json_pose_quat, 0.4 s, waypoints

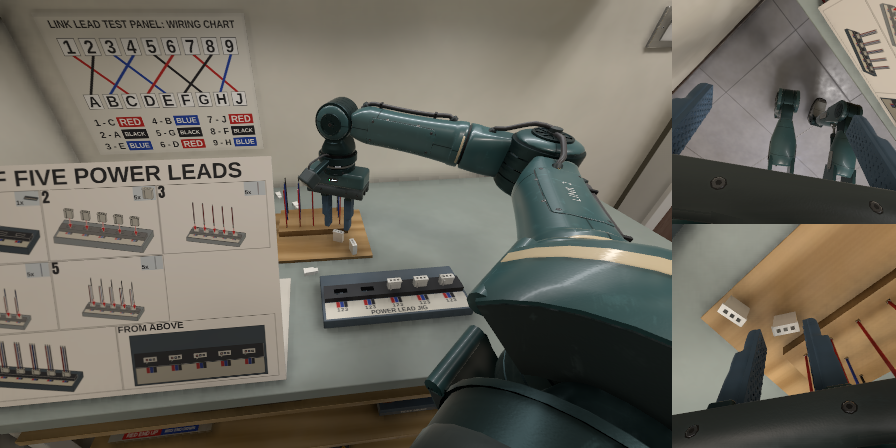R 455 -398 63, -1 0 -100, 90 44 -1, 32. L 460 233 269, 0 0 -100, 0 -100 0, 110. Base. Head -43 35. Camera 94 -60 404, 60 -55 -58, -68 -73 0
{"right": {"position": [0.455, -0.398, 0.063], "rotation": [0.003, -0.531, -0.847, 0.002], "gripper": 0.032}, "left": {"position": [0.460, 0.233, 0.269], "rotation": [0.000, 1.000, 0.001, 0.000], "gripper": 0.110}, "base": [0.000, 0.000, 0.000], "head": [-0.746, 0.613]}

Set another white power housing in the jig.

{"right": {"position": [0.455, -0.398, 0.038], "gripper": 0.000}, "base": [0.001, 0.000, 0.001]}
